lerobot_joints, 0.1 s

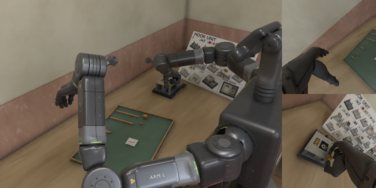R joints 93 36 -99 78 65 -107 132, 547 -321 65, 0 0 -100, -4 -100 0, 11, tips 16 29 107, 20 66 108, 7 44 71, -10 41 61, -21 39 55. L joints 88 57 -41 101 71 -106 33, 480 333 325, 0 0 -100, -100 0 0, 96, tips 15 12 123, 21 -106 124, 4 -106 125, -13 -107 122, -28 -104 102. Torso joints 287. Base. Camera -126 750 845, 53 -65 -55, -78 -63 -1
{"right_j1.pos": 92.7, "right_j2.pos": 36.3, "right_j3.pos": -98.6, "right_j4.pos": 78.1, "right_j5.pos": 65.1, "right_j6.pos": -107.4, "right_j7.pos": 131.8, "right_grip.pos": 11, "right_thumb_x.pos": 16.4, "right_thumb_y.pos": 28.9, "right_thumb_z.pos": 106.6, "right_index_x.pos": 20.2, "right_index_y.pos": 65.9, "right_index_z.pos": 108.3, "right_middle_x.pos": 6.6, "right_middle_y.pos": 43.7, "right_middle_z.pos": 70.6, "right_ring_x.pos": -9.5, "right_ring_y.pos": 41.1, "right_ring_z.pos": 60.7, "right_little_x.pos": -21.3, "right_little_y.pos": 39.2, "right_little_z.pos": 55.4, "left_j1.pos": 88.0, "left_j2.pos": 56.8, "left_j3.pos": -40.9, "left_j4.pos": 101.5, "left_j5.pos": 70.9, "left_j6.pos": -105.6, "left_j7.pos": 32.6, "left_grip.pos": 100, "left_thumb_x.pos": 15.1, "left_thumb_y.pos": 12.0, "left_thumb_z.pos": 123.1, "left_index_x.pos": 21.1, "left_index_y.pos": -105.7, "left_index_z.pos": 124.2, "left_middle_x.pos": 4.0, "left_middle_y.pos": -106.2, "left_middle_z.pos": 125.3, "left_ring_x.pos": -12.5, "left_ring_y.pos": -106.9, "left_ring_z.pos": 121.5, "left_little_x.pos": -28.1, "left_little_y.pos": -104.4, "left_little_z.pos": 102.2, "t1.pos": 287.2, "forward.pos": 0.0, "left.pos": 0.0, "turn_left.pos": 0.0}

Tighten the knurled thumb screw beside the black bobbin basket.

{"right_j1.pos": 92.8, "right_j2.pos": 36.4, "right_j3.pos": -98.6, "right_j4.pos": 78.1, "right_j5.pos": 65.1, "right_j6.pos": -107.4, "right_j7.pos": 131.8, "right_grip.pos": 11, "right_thumb_x.pos": 16.8, "right_thumb_y.pos": 28.7, "right_thumb_z.pos": 106.6, "right_index_x.pos": 19.2, "right_index_y.pos": 65.8, "right_index_z.pos": 108.3, "right_middle_x.pos": 6.6, "right_middle_y.pos": 43.9, "right_middle_z.pos": 72.6, "right_ring_x.pos": -9.6, "right_ring_y.pos": 40.5, "right_ring_z.pos": 63.8, "right_little_x.pos": -20.9, "right_little_y.pos": 39.9, "right_little_z.pos": 57.3, "left_j1.pos": 88.0, "left_j2.pos": 56.8, "left_j3.pos": -40.9, "left_j4.pos": 101.5, "left_j5.pos": 70.9, "left_j6.pos": -105.6, "left_j7.pos": 32.6, "left_grip.pos": 100, "left_thumb_x.pos": 15.1, "left_thumb_y.pos": 12.0, "left_thumb_z.pos": 123.1, "left_index_x.pos": 21.1, "left_index_y.pos": -105.7, "left_index_z.pos": 124.2, "left_middle_x.pos": 4.0, "left_middle_y.pos": -106.2, "left_middle_z.pos": 125.3, "left_ring_x.pos": -12.5, "left_ring_y.pos": -106.9, "left_ring_z.pos": 121.5, "left_little_x.pos": -28.1, "left_little_y.pos": -104.4, "left_little_z.pos": 102.2, "t1.pos": 287.2, "forward.pos": 0.0, "left.pos": 0.0, "turn_left.pos": 0.0}
